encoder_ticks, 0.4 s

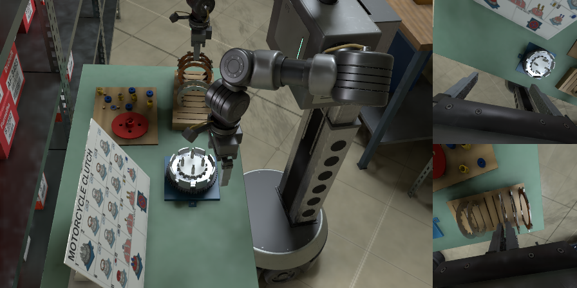R joints 124 24 -127 139 -52 5 28, 373 -191 168, 1 3 -100, -19 -98 -3, 6. L joints -30 137 33 116 -64 31 149, 448 390 293, 0 0 -100, 0 -100 0, 110. Torso joints 778. Camera 695 1061 1151, -22 -63 -74, -97 23 9
3459,2326,608,3630,1452,2105,2364,6,1702,3604,2422,3369,1316,2402,3743,110,778

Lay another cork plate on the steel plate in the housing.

3434,2320,601,3626,1451,2079,2362,17,1701,3604,2422,3368,1316,2403,3742,110,778
